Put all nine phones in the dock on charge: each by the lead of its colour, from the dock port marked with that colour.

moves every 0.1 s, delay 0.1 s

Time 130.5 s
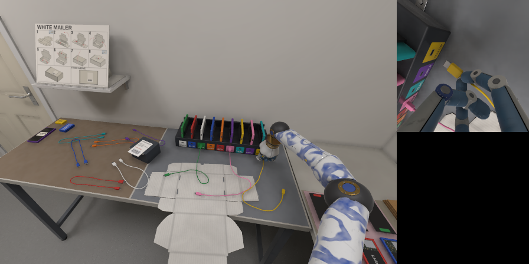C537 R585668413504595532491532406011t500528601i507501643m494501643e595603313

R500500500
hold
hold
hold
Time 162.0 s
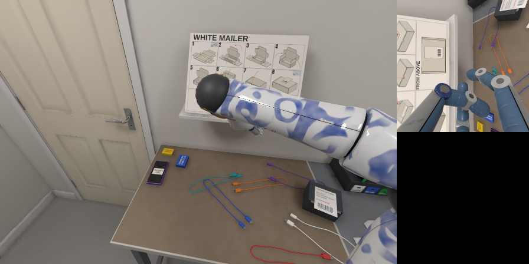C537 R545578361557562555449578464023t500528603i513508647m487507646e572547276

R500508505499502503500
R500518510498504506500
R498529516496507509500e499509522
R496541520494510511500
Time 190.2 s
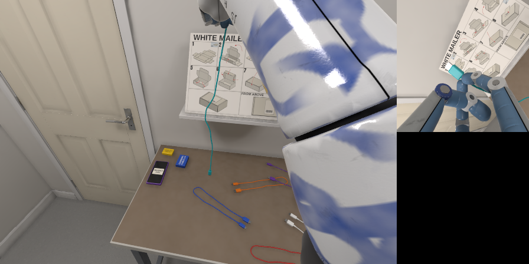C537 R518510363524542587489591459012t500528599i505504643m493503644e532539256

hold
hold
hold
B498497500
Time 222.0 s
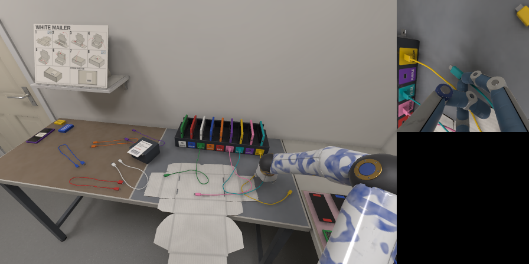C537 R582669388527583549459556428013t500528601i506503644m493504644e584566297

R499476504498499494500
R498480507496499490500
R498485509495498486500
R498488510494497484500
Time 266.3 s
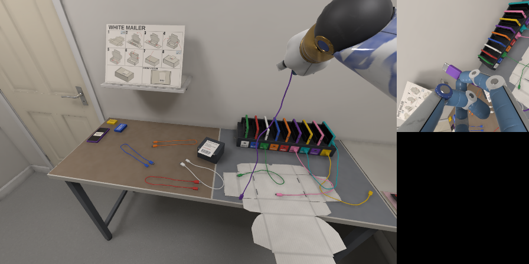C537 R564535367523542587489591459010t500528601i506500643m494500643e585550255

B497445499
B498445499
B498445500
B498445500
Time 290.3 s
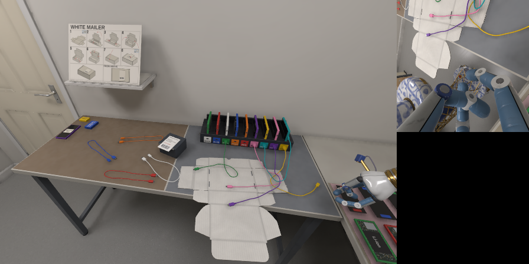C537 R623640340442579520574562474023t500528602i513507647m487508646e612575264

B501557500
B502558500
B502557500
B502555499
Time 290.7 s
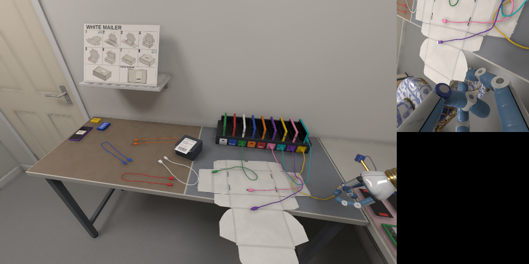C537 R623640340442579520574562474023t500528602i513507647m487508646e615575263

B502552499
B501545499
B501538500
B501530500
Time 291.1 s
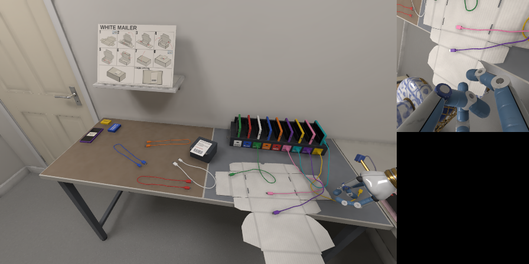C537 R624640340442579520574562474023t500528602i513507647m487508646e613575264

B501521500
B500511500
B503506500
B512513500
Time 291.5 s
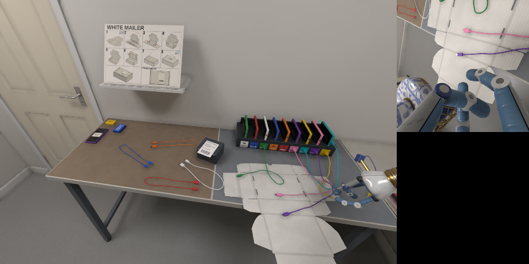C537 R623640341442579520574562474023t500528602i513507647m487508646e612575264

B523524500
B531534501
B534538501
B532536500
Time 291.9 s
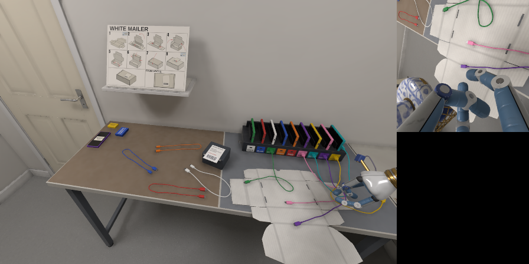C537 R623640340442579520574562474023t500528602i513507647m487508646e612575264

B525528500
B515517500
hold
hold
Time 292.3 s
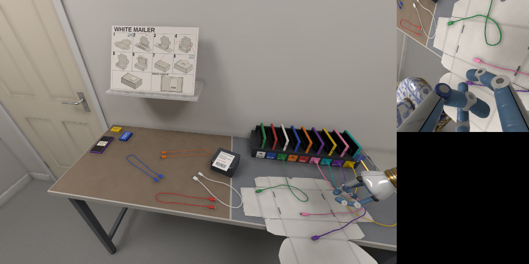C537 R624640340442579520575561474023t500528602i513507647m487508646e613575263

hold
hold
hold
hold
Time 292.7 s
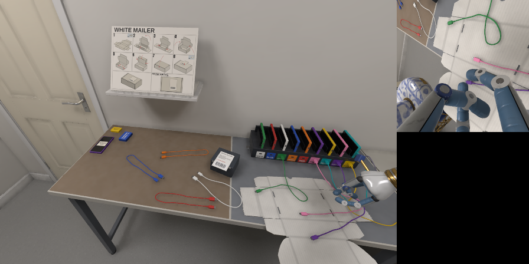C537 R623640340442579520574562474023t500528602i513507647m487508646e612575264

hold
R499502501
R497509501500499501500e500501506
R495518502499498503500e498502513
R494526503499498504500e497503520
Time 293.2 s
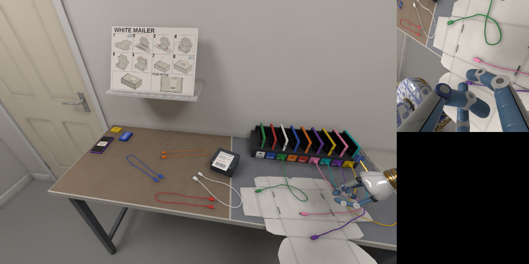C537 R623643341441578520574562475023t500528602i513507647m487508646e612575266

R494532503499499504500e495503524
R496534502e493503526
R499533501e491502528
R503530499e489502527
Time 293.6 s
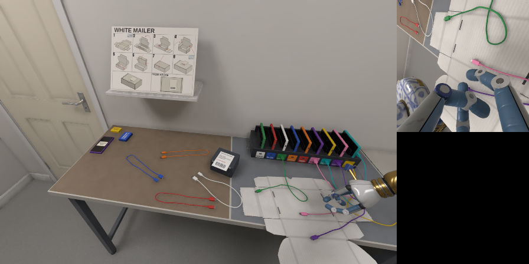C537 R620657342437575518571566475023t500528602i513507647m487508646e609577277

R507524499501501497500e489501524
R509518499501501495500e489500520
R508512498501501495500e490499515
R505507499e493499510
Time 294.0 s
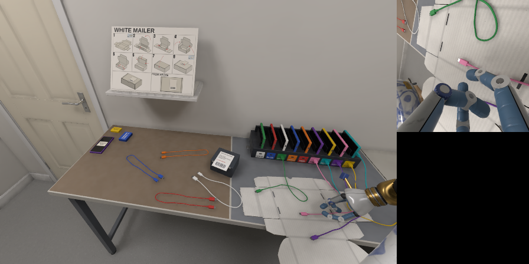C537 R623666341440578519573563475023t500528602i513507647m487508646e605577286

R503503499
R501501500500500499500
hold
hold
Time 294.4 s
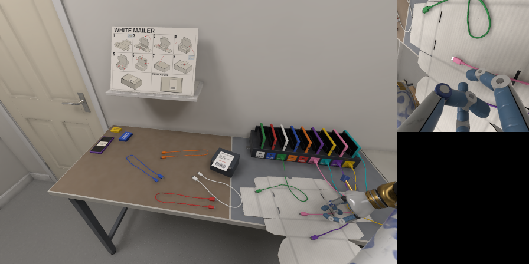C537 R625668341442579520575562475023t500528602i513507647m487508646e604577287

R496502501500497499500
R492504503499492498500
R488507507499487497500
R486509508499485496500
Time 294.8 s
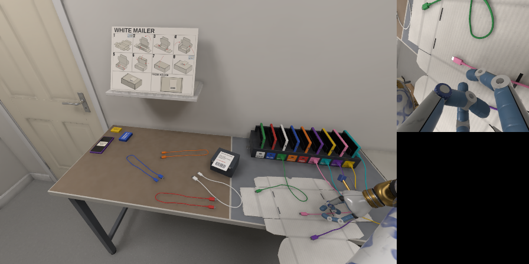C537 R623669342442580515578560480023t500528602i513507647m487508646e603578290

R485511508499485496500t500500499
R487512506499487497500
R492511504500492499500t500500501
R496510501500497499500t500500501
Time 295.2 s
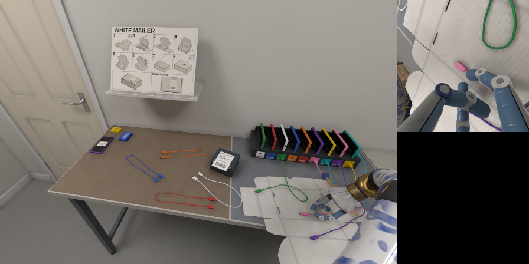C537 R617674344444583502583556496023t500528601i513507647m487508646e601581295

R496510500
R496509500
R498505501
hold
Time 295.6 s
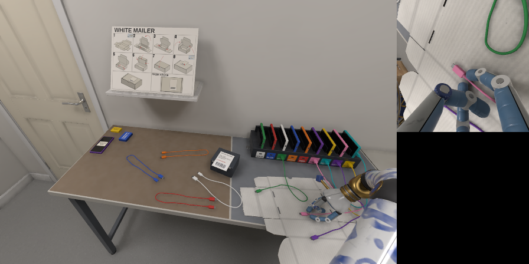C537 R616678344444583502583556497022t500528602i513507646m487507646e601582296

R499501500t500500499i501502501m499501501
Ri502503501m499502501
Rt500500501i502504501m498503502
R498499500t500500501i503505502
R496498500i503506502m497504503
R496500500t500500498i504505502m497504503
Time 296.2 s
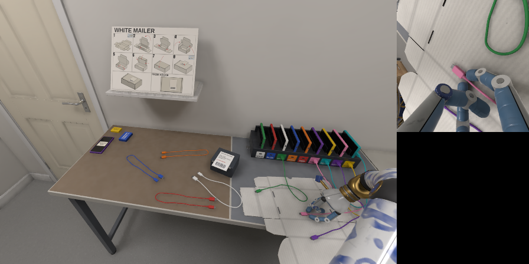C537 R615678344445583502583555497023t500528603i513509647m487508647e601581296

R498503500
R499504500t500500498i500496500m500498499
Ri500494499m499498498
Ri499493499m498499498
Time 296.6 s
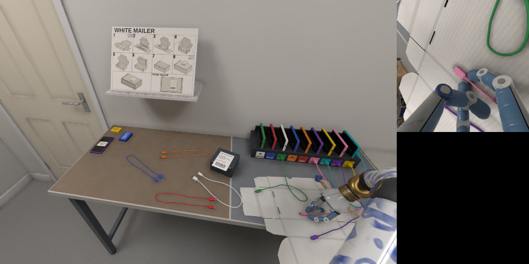C537 R615678344445583502583555497023t500528600i513508647m487507647e600581296

Rt500500501
Rt500500502i493497499m500501501
Ri489497495m509496497
Ri488497494m509497497
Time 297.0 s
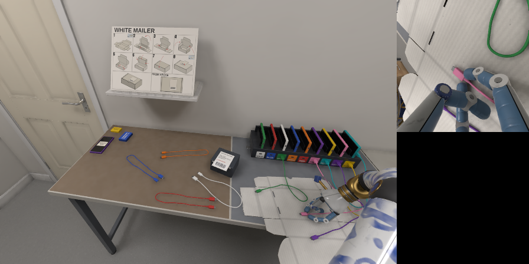C537 R614678344444583502583556497019t500528602i510502646m487506645e601581296

Rt500499497i491498495
Rt500499498i492498496
Rt500499497i489498494
Rt500500499i492499496
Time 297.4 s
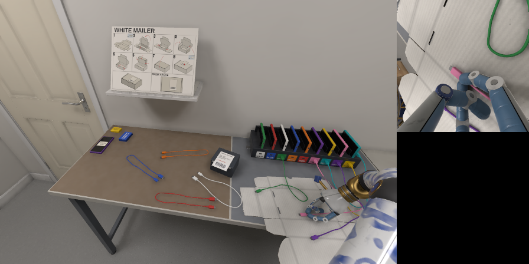C537 R614678344444583502583556497010t500527600i502499641m491504644e601581296

Ri496500498
Rt500500501i499501500
Rt500500501
Rt500500502i499502500
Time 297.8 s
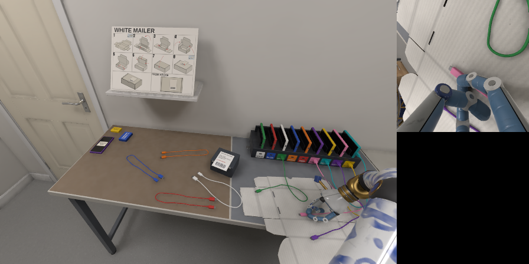C537 R614678344444583502583556497011t500527599i501498640m491505644e601581296

Rt500501502
hold
Rt500500498
R500496500t500499498
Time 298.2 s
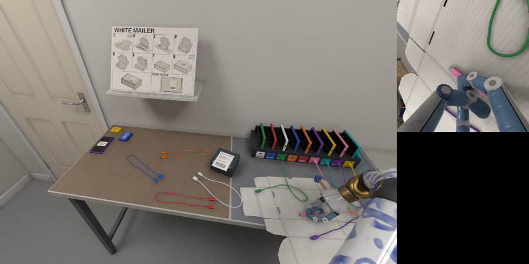C537 R614678344444583502583556497011t500528601i501498640m491505644e601581296

R500492500t500499498
R500491500
R500491500
R500494500
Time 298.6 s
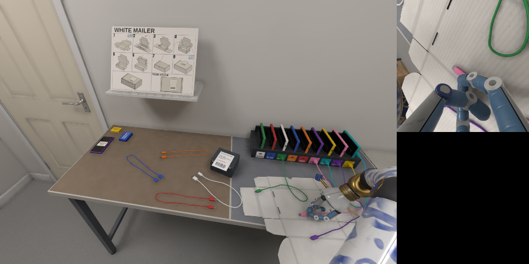C537 R614675344444583502583556497010t500527599i501498640m491505644e600579295

Rt500500501
hold
Rt500501502
Ri509507506m498501501
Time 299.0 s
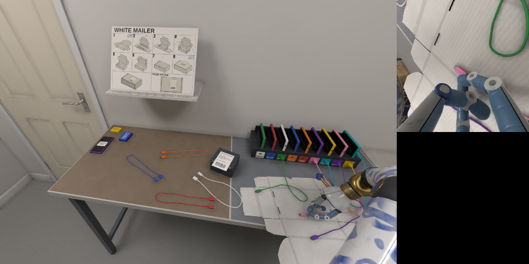C537 R614674344444583502583556497010t500527600i501498640m491505644e600579295

Rt500500498i509507505m497502502
Rt500499498i508507505m496502502
Rt500499498i507505502
hold
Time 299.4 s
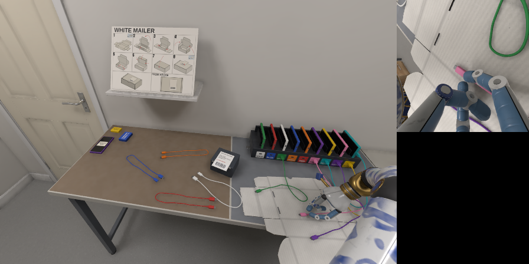C537 R614674344444583502583556497019t500527599i510506646m488507646e600579295

Ri503502501
Rt500500501
hold
Rt500501502
Rt500501502
Rt500501502
Rt500500502
Rt500500501
R500499500
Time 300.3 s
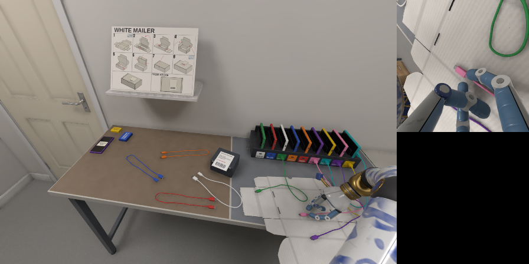C537 R614674344444583502583556497023t500528602i513508647m487507646e600579295

R502494500500500501500t500500499
R505489500
R514484499500500503500
R522483499500500505500
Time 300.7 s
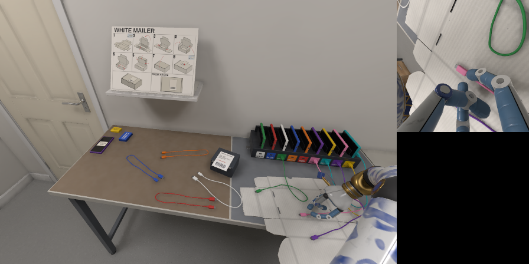C537 R616671344443582502582557497023t500528601i513508647m487507646e601580294

R521490499500500505500t500500501
R515498499500500503500
hold
R502500500500500501500
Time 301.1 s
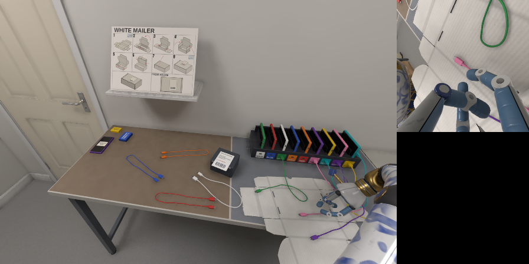C537 R624668344439579502579561497023t500528602i513508647m487507646e605586294

R501500500t500500499
hold
R499501500
R493503500500498498500t500500501
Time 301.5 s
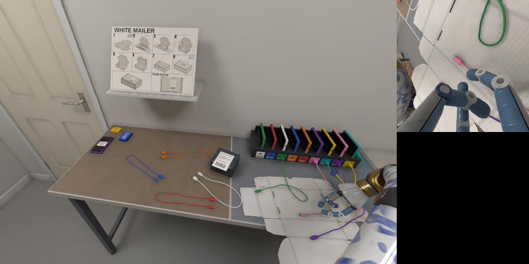C537 R624668344438579502579562497023t500528601i513508647m487507646e605587294

R487508501501495497500
R482513501501493496500
R480516501500493495500
R486514500500495496500
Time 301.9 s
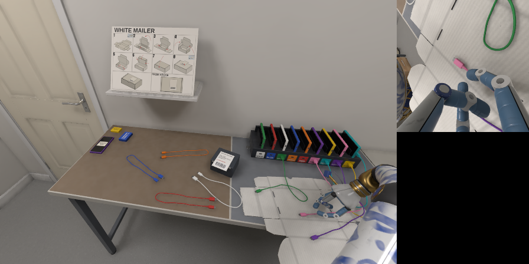C537 R618672344442581498581558504023t500528602i513508647m487507646e601583296

R493511500t500500499
R497510500
R497509500
R498505500t500500501
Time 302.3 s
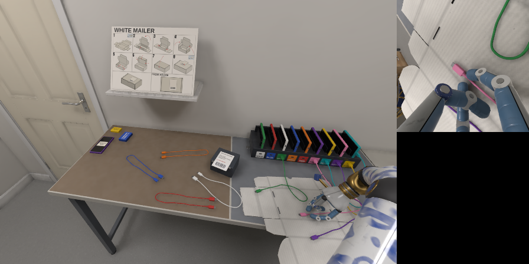C537 R615677344444583496583556506023t500528602i513508647m487507646e601583297

R499502500
Rm499501501
Ri501502500m498502501
Ri501503501m497503502
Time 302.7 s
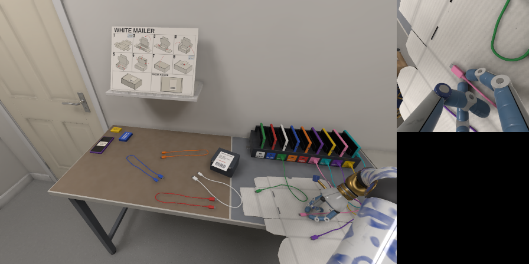C537 R615678344444583496583556506022t500528603i513507646m487507646e601583297

R498499500t500500498i501504501m496504502
R496498500i501505502m496505503
R497500500i502504502m495504503
R498503500
